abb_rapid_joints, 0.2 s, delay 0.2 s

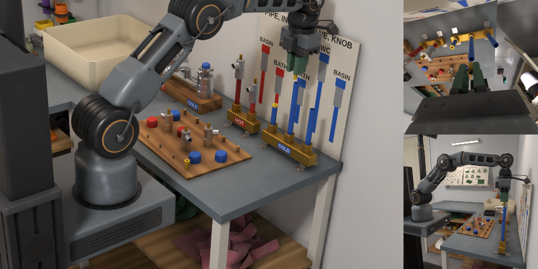R joints 2 41 58 0 82 -2, 629 -14 1029, 0 1 -100, 1 -100 -1, 13. Torso joints 450. Base. Camera -546 -1057 1667, 56 67 -48, 79 -62 5
MoveAbsJ [1.6,40.6,57.5,0.4,81.9,-2.0], vmax, fine, tool0;
g_MoveTo 13.2;
Set_torso [450.4];
Set_base [0.0,0.0,0.0];

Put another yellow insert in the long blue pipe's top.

MoveAbsJ [1.6,41.8,56.5,0.4,81.5,-2.1], vmax, fine, tool0;
g_MoveTo 8.3;
